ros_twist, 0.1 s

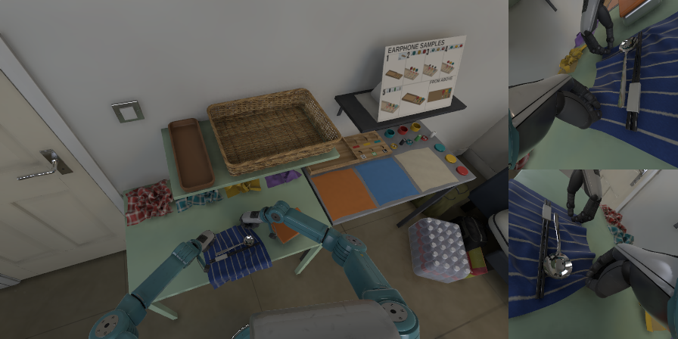R 569 -73 12, 2 3 -100, 57 82 4, 0, tips 16 44 120, 21 57 123, 5 57 122. L 538 119 13, 3 -3 -100, -75 66 -4, 4, tips 16 -41 121, 21 -58 124, 4 -61 124. Base. Camera 156 110 1095, 53 -23 -81, -32 -95 6

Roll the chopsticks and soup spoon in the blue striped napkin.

right_twist: {linear: {x: 0.002, y: 0.005, z: -0.003}, angular: {x: 0.00, y: 0.00, z: 0.00}}
right_gripper: {position: 0.000}
right_thumb: {thumb_x: -0.001, thumb_y: 0.009, thumb_z: 0.001}
right_index: {index_x: -0.002, index_y: -0.011, index_z: -0.002}
right_middle: {middle_x: 0.000, middle_y: -0.012, middle_z: 0.003}
left_twist: {linear: {x: 0.000, y: 0.000, z: 0.000}, angular: {x: 0.00, y: 0.00, z: 0.00}}
left_gripper: {position: 0.008}
left_thumb: {thumb_x: 0.000, thumb_y: 0.000, thumb_z: 0.000}
left_index: {index_x: 0.000, index_y: 0.010, index_z: 0.001}
left_middle: {middle_x: 0.000, middle_y: 0.000, middle_z: 0.000}
cmd_vel: {linear: {x: 0.000, y: 0.000}, angular: {z: 0.00}}
